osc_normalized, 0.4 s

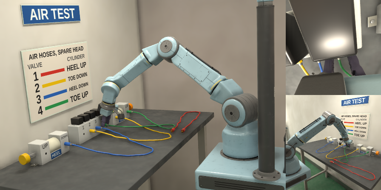R 726 -55 868, 35 -3 -94, 0 -100 3, 27. Base. Camera -247 1396 1346, 45 -87 -20, -89 -45 -7

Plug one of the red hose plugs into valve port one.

[-0.139, -0.027, 0.248, 0.000, 0.002, 0.191, 0.24, 0.000, 0.000, 0.000]
